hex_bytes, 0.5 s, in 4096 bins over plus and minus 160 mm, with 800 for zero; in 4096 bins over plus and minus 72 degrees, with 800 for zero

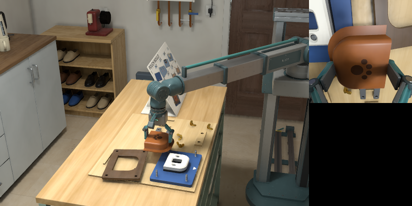R -1 911 1530, -1 100 1, -96 -1 28, 92. Base. Camera 996, -1 43 90, 100 2 0

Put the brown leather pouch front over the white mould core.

AC4454827800800800157800800800
